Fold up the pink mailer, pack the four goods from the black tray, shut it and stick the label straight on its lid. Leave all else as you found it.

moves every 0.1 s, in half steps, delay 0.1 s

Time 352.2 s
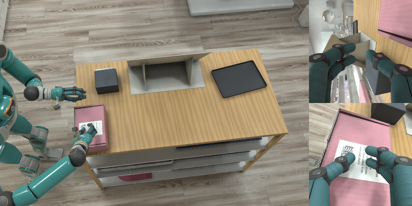C562 R417821387497559581592471525016t500483645i512516646m488516647e361779294 L412811429598520507480598499016t500517646i512484647m488484646e328849471

R500524500 L504496526500500489500
R500518500 L501500507
R501516498
hold
Rt500498501
Rm500499500
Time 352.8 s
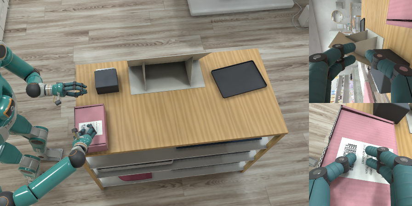C562 R417824387497558581592471525015t500484645i512516646m488517647e360780294 L412810433599514507486599499016t500517646i512484647m488484646e325848481

Rt500497502
hold
L504502500
Rt500496502
Rm500498500
Rt500495502
hold
Rt500494502i500501500 Lt500501500m500499500
R502500501t500485502i500509500m500508500 Lt500509500i500491500m500491500
R503478499t500474501i500517500m500518499 Lt500517500i500483500m500483500
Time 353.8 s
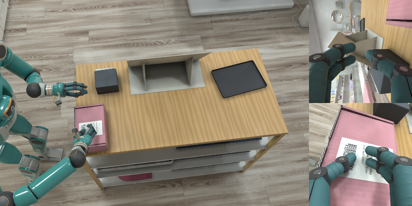C562 R417824387497558581592471525015t500484645i512516646m488516647e361780294 L412810433599514507486599499016t500517646i512484647m488484646e325848481

R502454490t500472500m500518499
R503436473t500487499m500512500
R502442446t500501499m500504500e479464473
R505458419t500507499e473470468
R508470405t500506500
